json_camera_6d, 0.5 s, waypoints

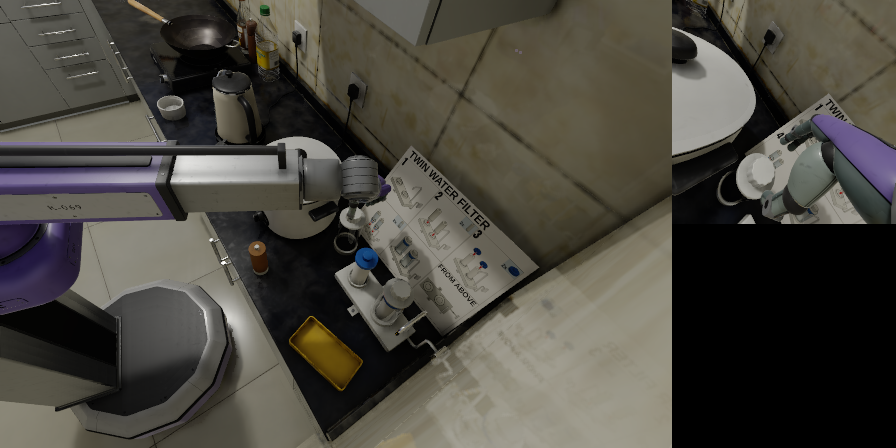R 59 -50 770, -12 55 82, 50 -68 53, 67, tips 15 7 122, 24 89 123, 6 88 123, -9 31 78, -18 32 70. Base. Camera 812, 12 -55 -83
{"arm": {"position": [0.059, -0.050, 0.770], "rotation": [-0.855, -0.480, 0.198, 0.505, -0.680, 0.532], "gripper": 0.067, "thumb": [0.015, 0.007, 0.122], "index": [0.024, 0.089, 0.123], "middle": [0.006, 0.088, 0.123], "ring": [-0.009, 0.031, 0.078], "little": [-0.018, 0.032, 0.070]}, "base": [0.000, 0.000, 0.000]}

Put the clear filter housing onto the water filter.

{"arm": {"position": [0.049, -0.035, 0.800], "rotation": [-0.860, -0.473, 0.191, 0.496, -0.689, 0.528], "gripper": 0.055, "thumb": [0.015, 0.012, 0.122], "index": [0.024, 0.081, 0.123], "middle": [0.006, 0.081, 0.123], "ring": [-0.009, 0.031, 0.077], "little": [-0.018, 0.032, 0.070]}, "base": [0.000, 0.000, 0.000]}
